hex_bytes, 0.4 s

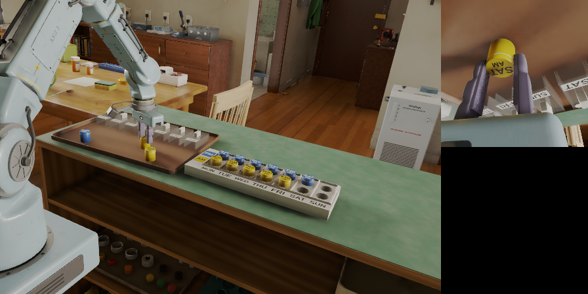R -202 430 1046, 1 100 0, -70 0 71, 29. Base. Camera 469, 3 39 92, 100 -8 0

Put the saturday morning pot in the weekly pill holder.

79967D63B7F77FE795A6B800800800
